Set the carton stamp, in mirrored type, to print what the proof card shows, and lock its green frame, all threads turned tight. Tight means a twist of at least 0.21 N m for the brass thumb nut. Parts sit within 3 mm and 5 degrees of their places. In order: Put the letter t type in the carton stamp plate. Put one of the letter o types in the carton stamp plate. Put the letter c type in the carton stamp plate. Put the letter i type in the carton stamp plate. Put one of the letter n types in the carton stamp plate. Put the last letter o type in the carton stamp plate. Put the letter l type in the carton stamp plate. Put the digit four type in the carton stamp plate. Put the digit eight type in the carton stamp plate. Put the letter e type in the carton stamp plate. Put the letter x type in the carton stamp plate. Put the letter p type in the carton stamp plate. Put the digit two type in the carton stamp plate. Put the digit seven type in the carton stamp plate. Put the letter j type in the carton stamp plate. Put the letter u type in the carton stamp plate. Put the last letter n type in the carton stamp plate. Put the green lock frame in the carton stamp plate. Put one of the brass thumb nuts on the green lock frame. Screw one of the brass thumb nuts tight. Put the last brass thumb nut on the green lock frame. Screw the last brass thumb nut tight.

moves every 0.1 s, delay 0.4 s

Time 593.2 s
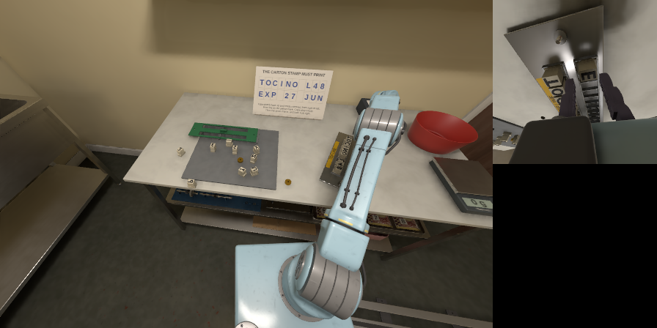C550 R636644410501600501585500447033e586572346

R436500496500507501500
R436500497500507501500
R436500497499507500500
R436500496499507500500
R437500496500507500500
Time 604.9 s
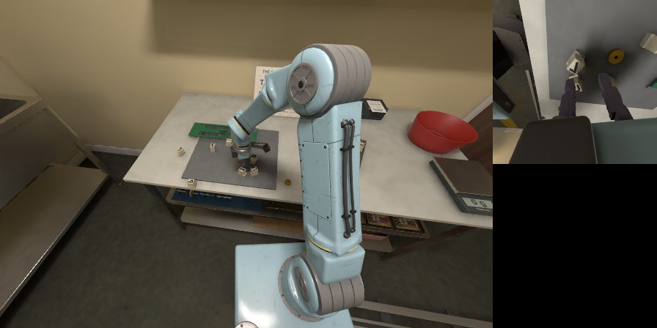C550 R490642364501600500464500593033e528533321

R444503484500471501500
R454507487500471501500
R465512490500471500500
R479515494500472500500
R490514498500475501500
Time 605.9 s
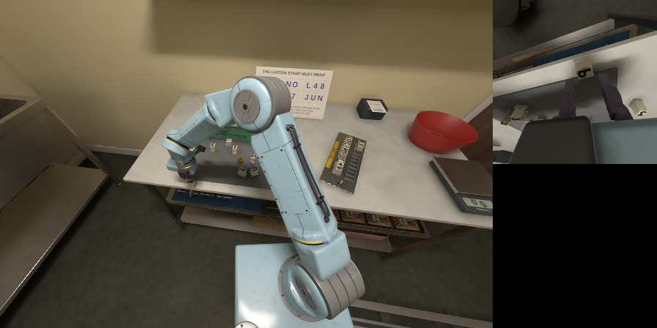C550 R446649351500600500401500516033e507548329

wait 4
R501502500
R502506500500501500500
R501513501
R500518500
R498516500
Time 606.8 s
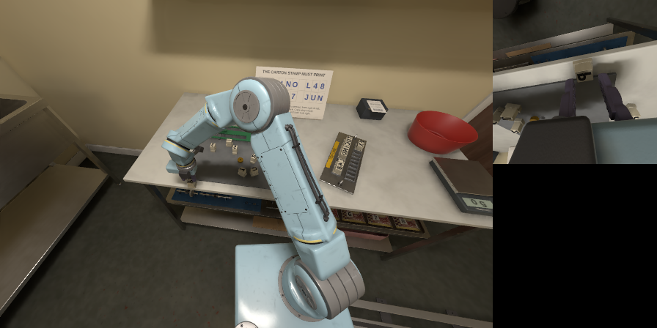C550 R446650351500600500401500513033e507549330

R498511500
hold
hold
R500500500500500500467
hold
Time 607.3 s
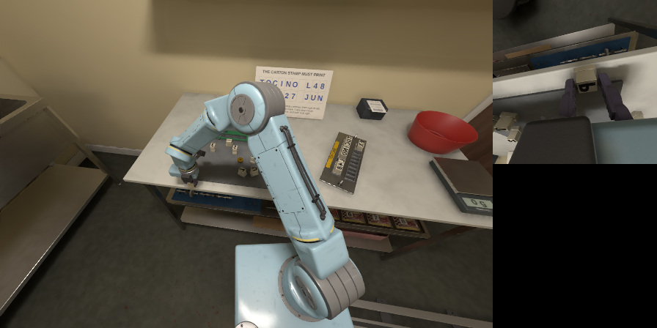C550 R446657352500600500401500513033e504553332

R500500500
hold
hold
hold
hold
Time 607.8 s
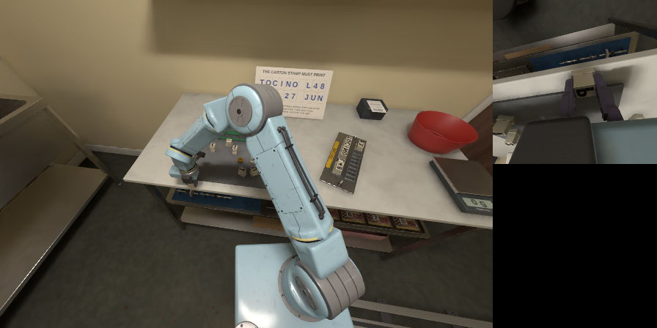C550 R446658352500600500401500513026e504553332

hold
R500492500
R500482500
R500470500501503500500
R505464501500507500500
R524467506500516500500e521475484
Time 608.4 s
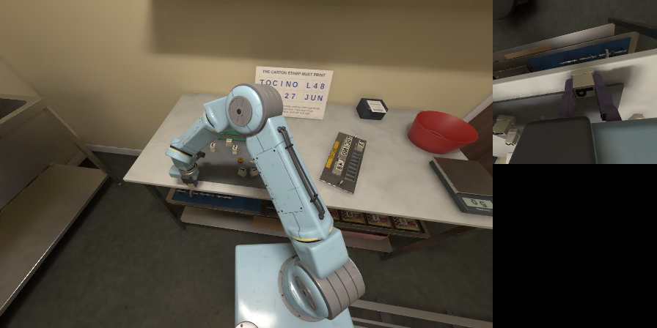C550 R446657351500600500401501513025e505552332

R546476512500525500500e530473484
R556487514499529500500e533477488
R560496516499530500500
R560500516500529500500
R560500515500529500500
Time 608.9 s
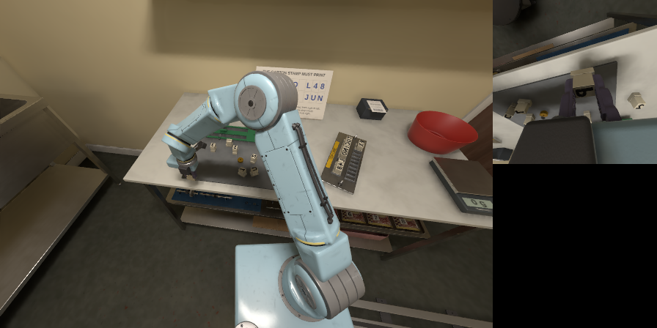C550 R453641353500600501405500531025e515540324

R561500515500529499500
R561500516500529499500
R560500516500529500500
R562500516500529500500
R562500515500529500500
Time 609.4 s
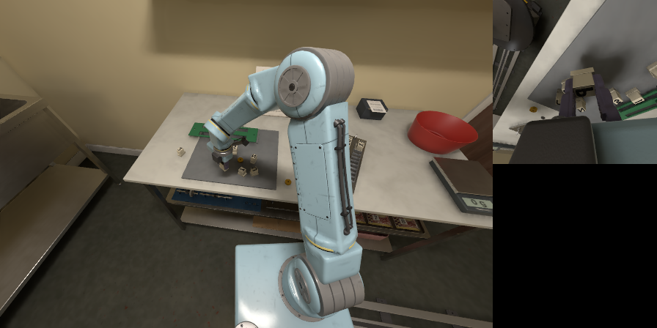C550 R487639362500600500437500578025e531532320

R561500516500529500500
R561500516500529499500
R561500516500529499500
R561500516500529500500
R560500515500529500500
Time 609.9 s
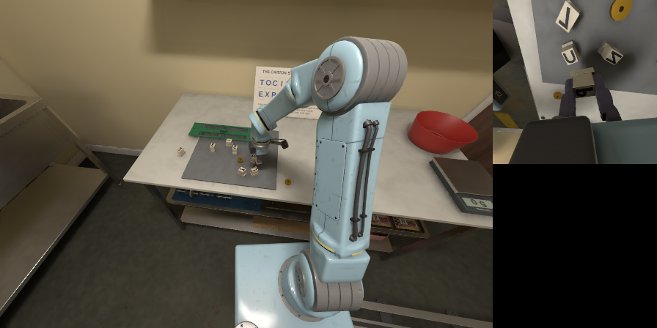C550 R520639370499600500488500599025e544530318

R560500515500529500500
R561500515500529500500
R562500516500530500500
R560500516500529500500
R560500515500529499500
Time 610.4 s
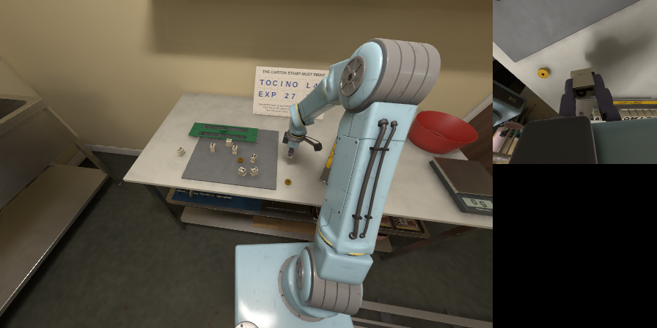C550 R554639379500600500543500590025e556532320

R561500515500529499500
R560500516500529500500
R561501516500529500500
R562501515500529500500
R560501515500529500500
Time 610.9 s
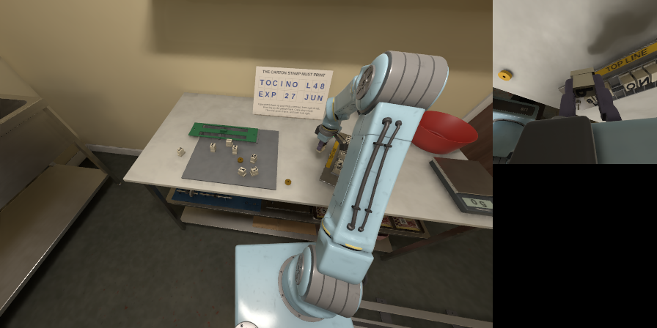C550 R588639387500600500585500552025e568540327

R552502513500529500500
R541504511500529500500
R529506508500529500500
R520508505500528500500
R511508502500522499500
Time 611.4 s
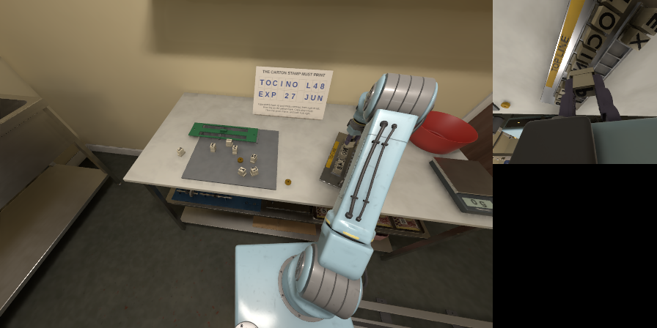C550 R621639396500600500600500499025e581554336

R503506501500514499500
hold
R500501500500502500500
hold
hold
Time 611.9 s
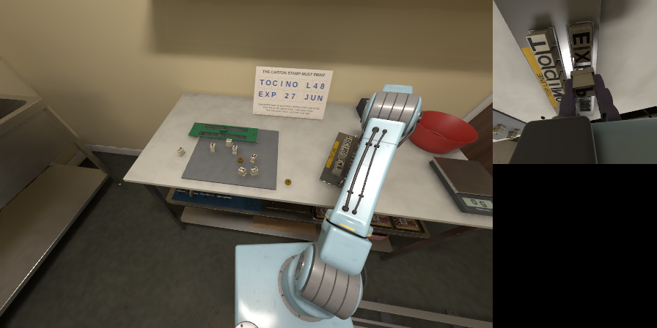C550 R633643399500600500587500450025e585562341

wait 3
R500503499500499500500
R500507499
R500515499
R500521500
R500519500
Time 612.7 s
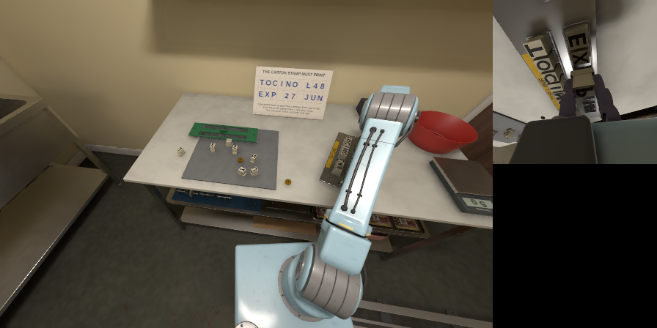C550 R633643399500600500586500449025e584563341

R500514500
R500510500
R499509500
hold
R500502500
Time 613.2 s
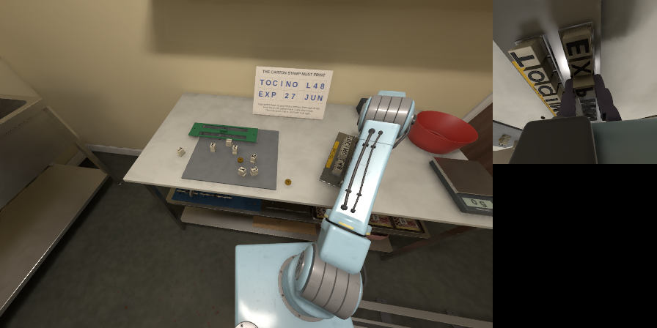C550 R633652399500600500586500450025e586566343

hold
hold
R500502500500500501512
hold
hold
hold
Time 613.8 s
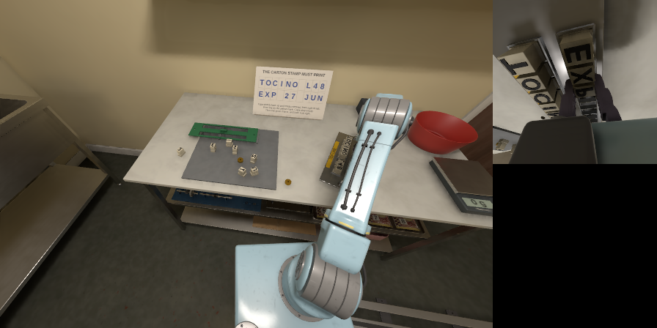C550 R633654399501600500586499450025e586567343

R499499501
R497498502
R496492502
R498483501
R496475500500498500496e491487496
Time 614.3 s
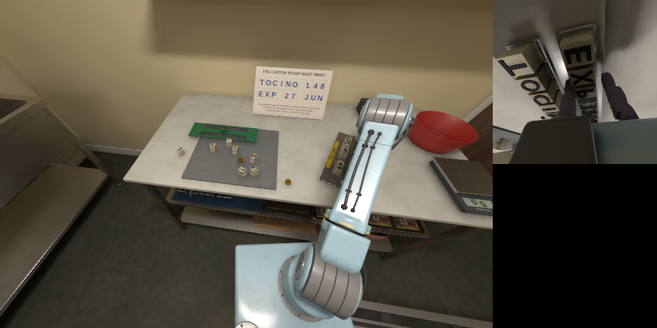C550 R633655399500600500586500450037e586567343

R490473500500496500500
R474478500500493500500
R454487499500490500500
R439494499501488500500
R435498499501488501500
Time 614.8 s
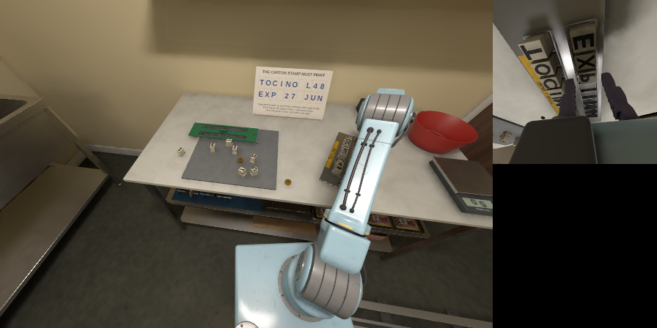C550 R630645400500600500588500452037e582562342

R436499498500488501500
R436500498500488500500
R434500498500488500500
R436500498500488501500
R436500499500487501500
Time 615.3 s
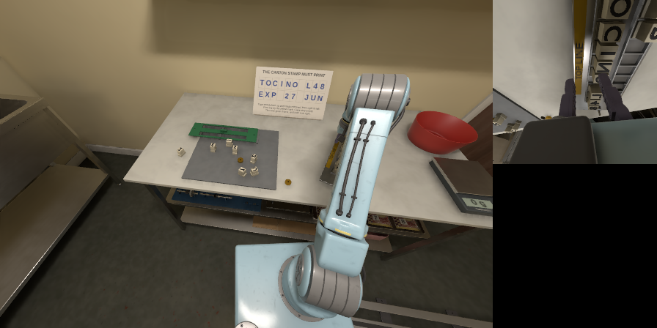C550 R599642399499600501596501472033e566549337

R435500499500487501500
R434500498500488501500
R436500498501488500500
R436499498501488500500
R435500499500488501500
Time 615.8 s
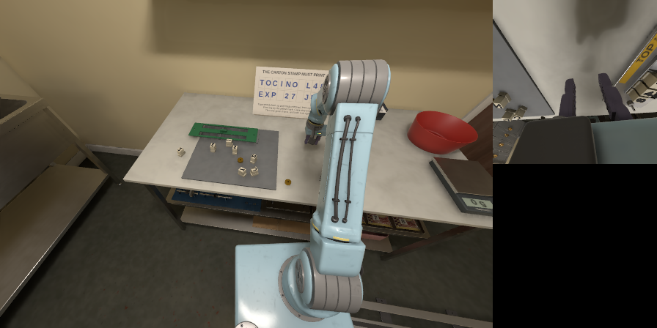C550 R563642398498600501600502496033e549542334

R435501499500488501500
R436501498501488500500
R434500498501487500500
R435499499501488501500
R437500499501488501500
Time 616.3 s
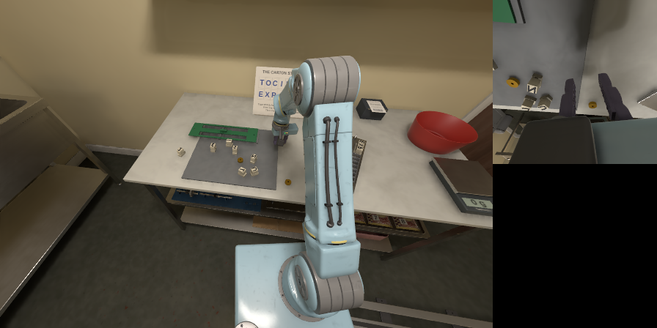C550 R528642397497600502598503518033e534541332

R435500498501488501500
R435500498501488500500
R435500498501488500500
R436500498501488501500
R435500499501488501500
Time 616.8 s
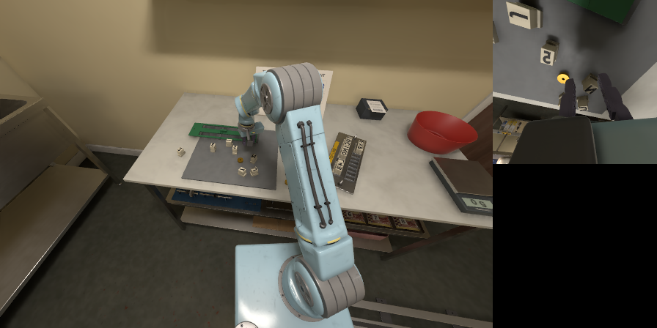C550 R488642396496600503590503543033e518545331

R436500499501488501500
R435501498501488500500
R438501498501488500500
R440501498501489501500
R445503499501489501500
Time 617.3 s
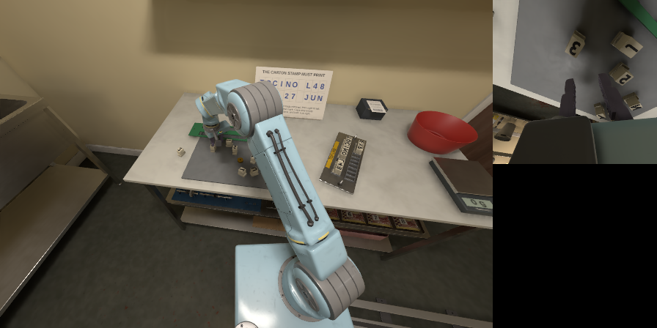C550 R456641395494600503579503561033e501556333

R454508499502488501500
R464513500502488501500
R478515501501488500500
R488516500501489500500
R496511500501492501500
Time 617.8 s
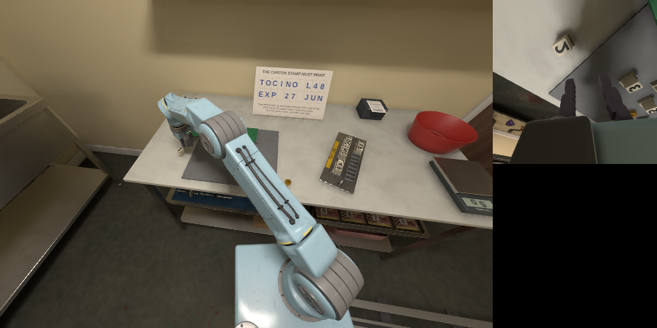C550 R425643394493600504563501577033e483577334

R499506500501496501500
hold
R500501500500499500500
hold
hold
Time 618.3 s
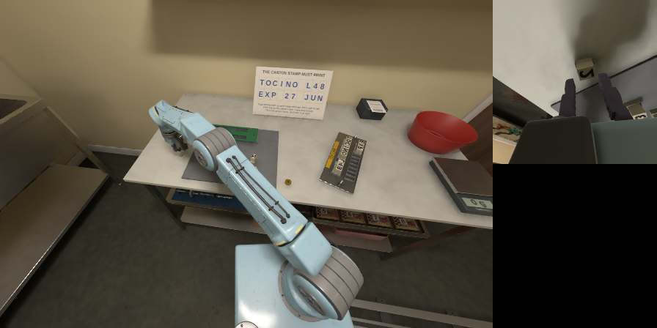C550 R418650394492600504549500587033e479586335

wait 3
R500502502500497500500
R501505503500493500500
R500512503
R499517502
R499516501
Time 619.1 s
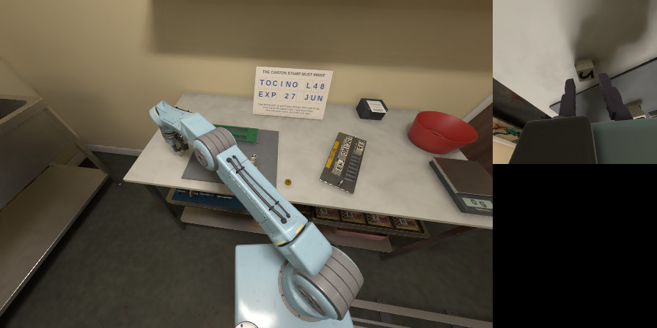C550 R418650394492600504547500588033e479587335

R500511502
R500505502
hold
hold
R500499499500499500467
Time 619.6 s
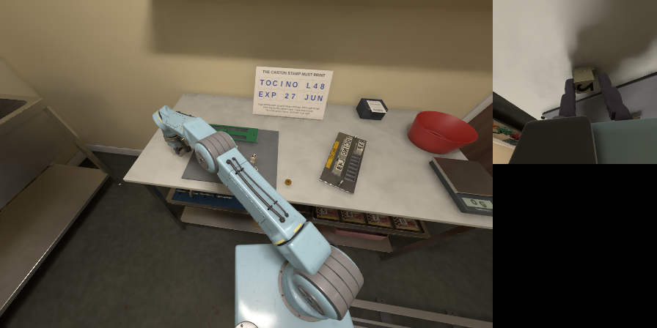C550 R418657396492600504543500590033e479592337

hold
R500500500
hold
hold
hold
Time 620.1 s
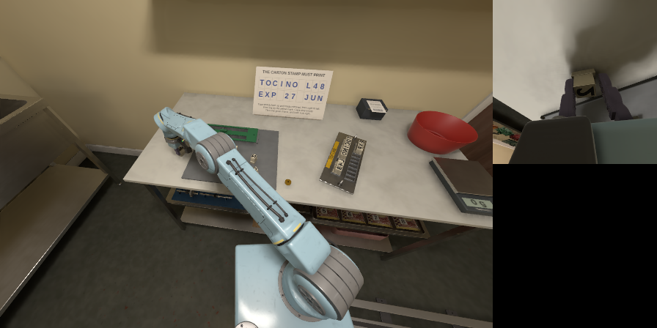C550 R418658396492600504542500591030e479592337

hold
hold
R500493500
R500483500500501500500
R501469500500502500500
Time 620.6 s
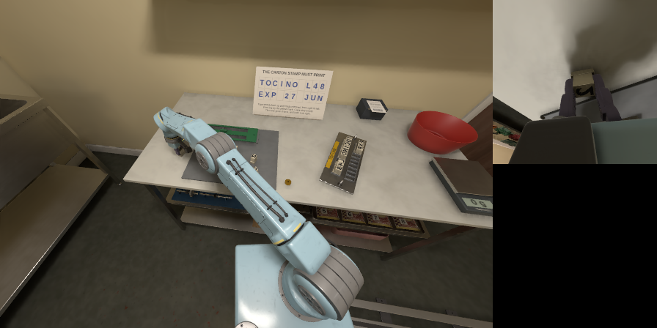C550 R418657396492600504542500591025e479592337

R503463500500503500500
R515470500500505500500
R528483499499506499500
R534487498499507499500
R539491498500508500500
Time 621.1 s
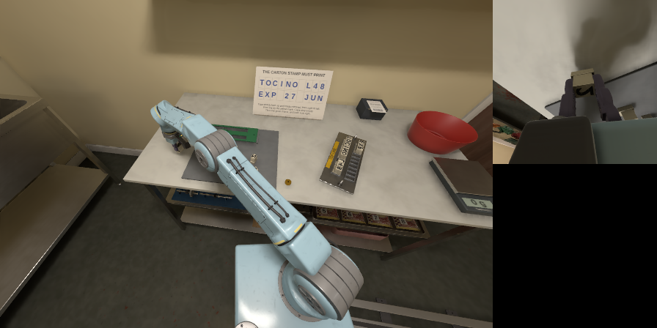C550 R419646396492600504545500589025e480587336

R548495498500510500500
R556498499499512499500
R559499498499512499500e528467492
R562500498499512499500
R563500498499513499500
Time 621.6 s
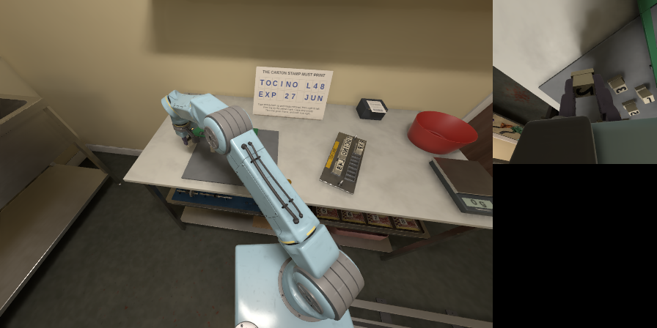C550 R439640395493600505558500581025e493564334

R564500498500513499500
R563499497500513499500
R563499498500513500500
R562500498499512500500
R564500498499513499500
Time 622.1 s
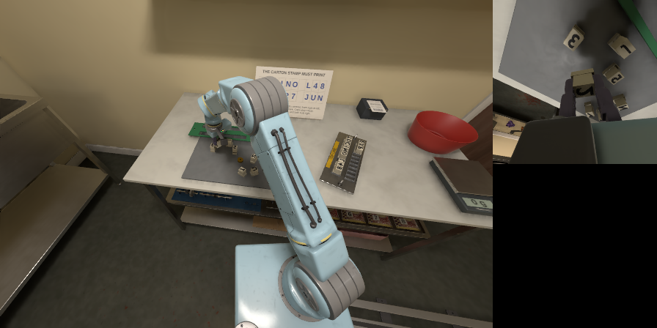C550 R473639394495600505576501565025e509547330

R563500498500513499500
R562500498500512499500
R563500498500513500500
R563500498500513500500
R564500498500513499500
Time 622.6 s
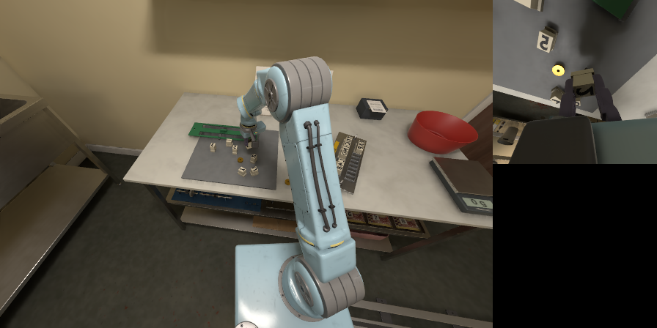C550 R512639393497600506591500542025e526539327

R563500498500513499500
R563500498500513500500
R564500498500513500500
R563500498500513499500
R564500498500513499500
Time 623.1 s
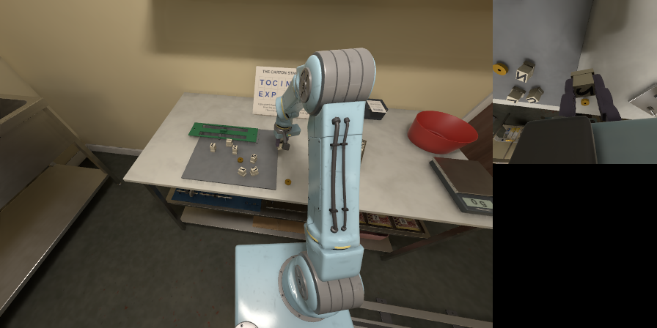C550 R543639392499600506598500521025e541536326

R564500498500513500500
R564500498501513500500
R563500498501513499500
R564500497500513499500
R564500498500513500500
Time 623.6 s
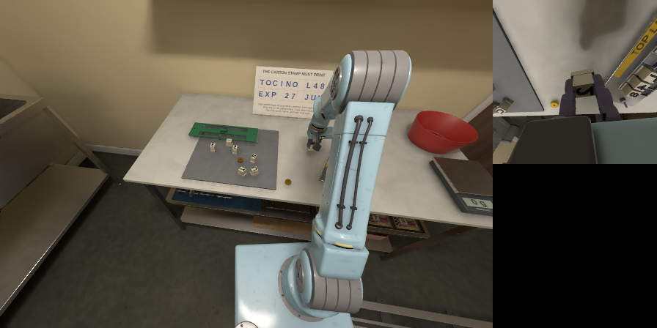C550 R582639390501600506600500493025e556537327

R559501498501513500500
R550502498501512500500
R540504499501513500500e516513507
R528507499501513500500
R517509500501511499500
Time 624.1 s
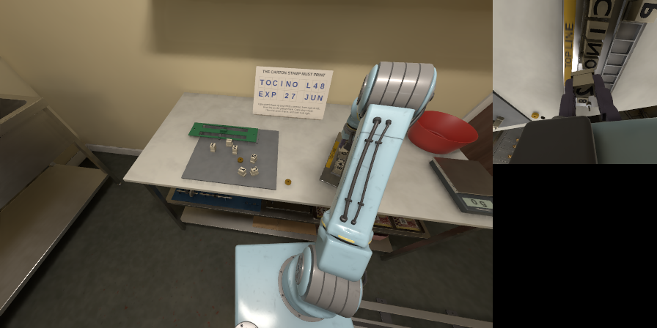C550 R613639389503600507596499471025e572544330

R508508500501509499500
R502504500501506500500
R500502500500502500500
hold
hold
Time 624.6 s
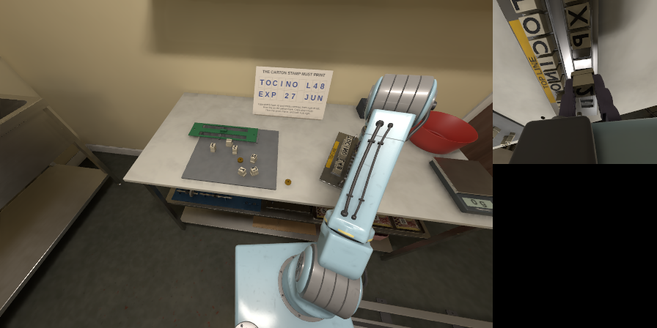C550 R627643389505600508587500451025e577549334

hold
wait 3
R501502499500501500500
R501506499
R501514499
R500520500
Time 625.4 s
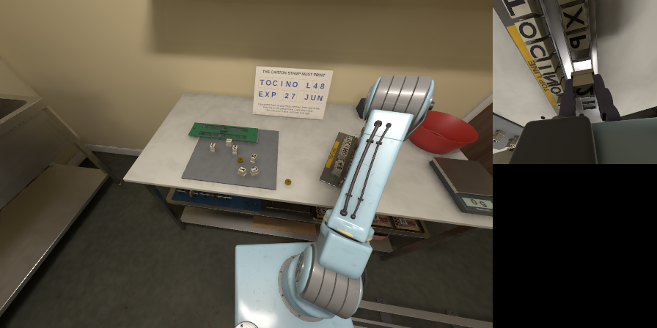C550 R627644389505600508586500449025e577550334

R500518500
R500514500
R500510500
R500509500
hold
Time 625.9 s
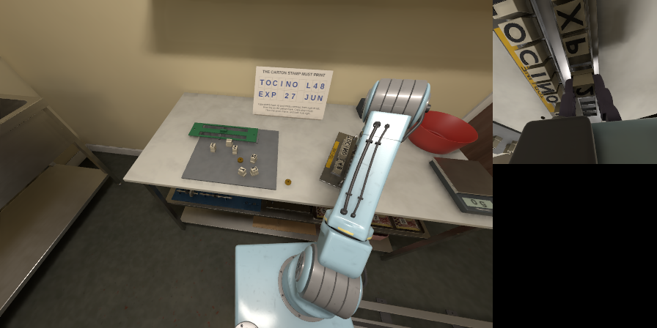C550 R627651388505600507586500449025e579553336

hold
R500502500500500501512
hold
hold
hold
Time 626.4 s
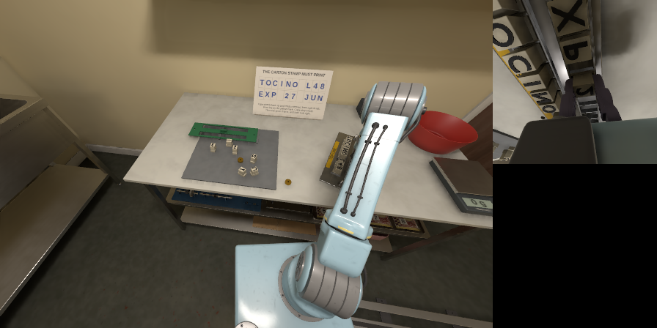C550 R627654389505600508586500449025e580554337

R500500500
R498499501
R497496502
R497487502
R498478501500499500496
R494474499500493499500
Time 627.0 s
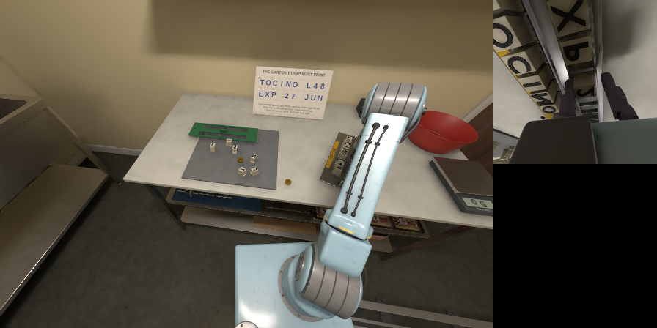C550 R627654389504600508586500449037e580555337

R486474497499485499500
R468482493498476499500
R452491490498470498500
R444497489498467498500
R444499489498466498500
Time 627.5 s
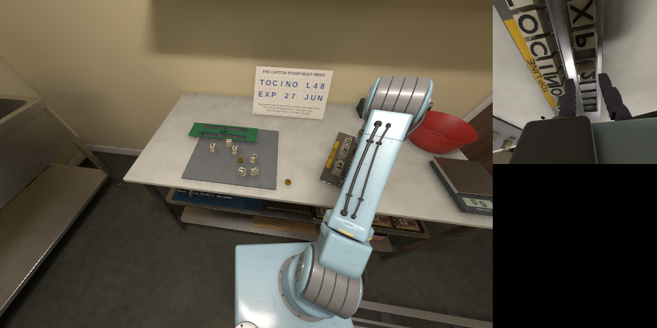C550 R621642388504600507593499463033e576548333

R444500489498466498500
R444500489498467499500
R443500489498467499500
R444500489498467499500
R443500489498466499500
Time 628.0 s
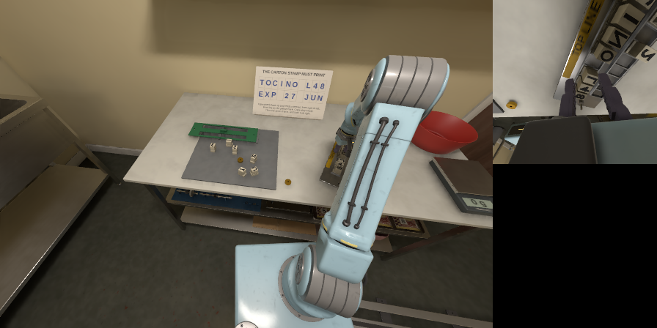C550 R591641382503600506596495526033e565537324

R444500489498467499500
R444500489498467499500
R443500488498466499500
R443500488499466499500
R443500488499467500500
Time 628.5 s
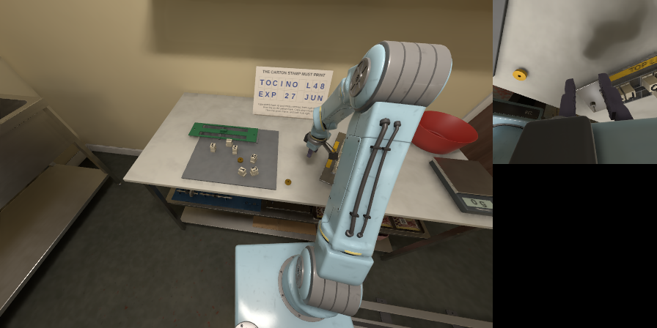C550 R563641376503600504566495575033e555531319

R445500489498467500500
R445500489498467500500
R444500489499467500500
R445501489499467500500
R451504491499467500500e482505506
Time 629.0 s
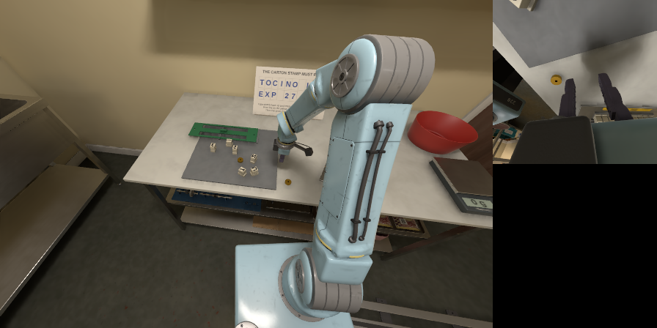C550 R531641370502600503507497600033e545529316

R460507492499467501500
R472510494499467501500
R484512497499469500500
R492511499499475500500
R497507499500484501500
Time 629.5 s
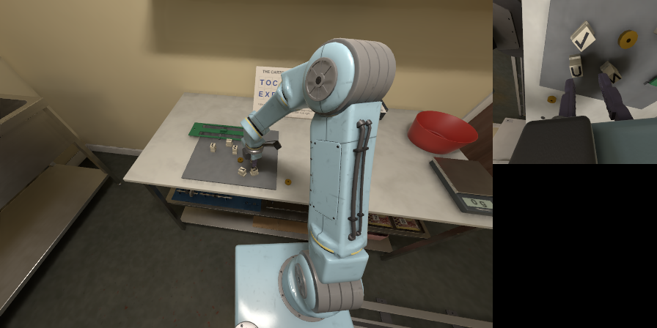C550 R504643364501600501445499584033e536531320

R501503499500493501500
R501501500500498500500
R500500501
hold
hold
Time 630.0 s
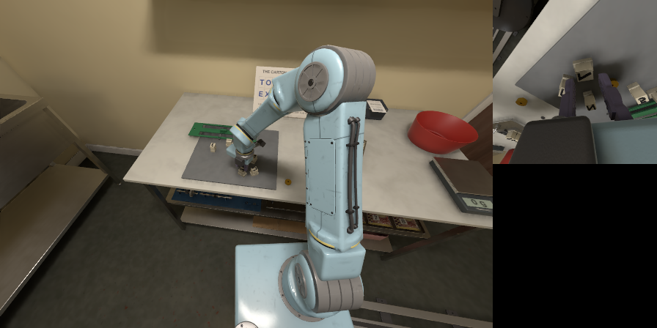C550 R499647363500600500417500556033e536535324

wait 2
R500502500500501500500
R500506500500503500500
R500513500
R500518500
R499516501
R498511501500500500467
